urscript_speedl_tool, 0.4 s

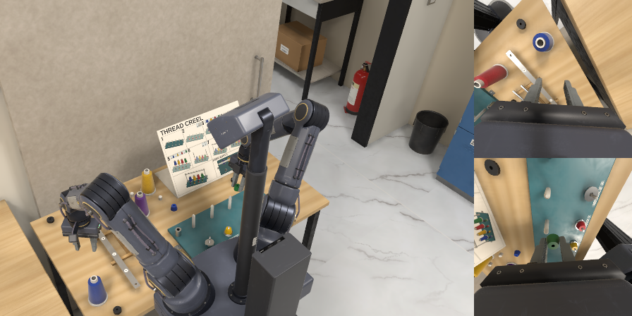R 87 1294 1369, -17 97 -18, 74 1 -67, 26. L -415 1255 1003, 0 100 0, -100 0 3, 44. Base. Camera 1436, 4 64 77, 100 -7 0

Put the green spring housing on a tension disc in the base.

speedl(in_tool([0.112, 0.198, 0.009, -0.04, 0.00, -0.17]), a=5) # right
rq_move(224) # right
speedl(in_tool([0.000, 0.000, 0.000, 0.00, 0.00, 0.00]), a=5) # left
rq_move(153) # left
set_base([0.000, 0.000, 0.000])
